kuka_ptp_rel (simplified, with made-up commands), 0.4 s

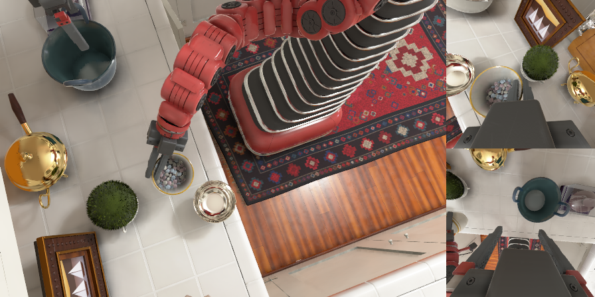R joints -30 37 7 1 -5 -38 15, 683 33 315, 0 0 -100, 0 -100 0, 80. L joints 21 7 -28 28 -62 -27 28, 648 338 139, 54 41 -73, 82 -44 36, 8. Torso joints 832. Camera 547 523 963, -9 -22 -97, -94 34 1

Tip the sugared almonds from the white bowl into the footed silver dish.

R: PTP_REL {A1 -0.06, A2 0.00, A3 0.03, A4 0.00, A5 -0.03, A6 0.00, A7 -0.01}
L: PTP_REL {A1 1.76, A2 -0.34, A3 -1.17, A4 0.81, A5 2.75, A6 -0.11, A7 -2.64}
L: GRIP(0.0)
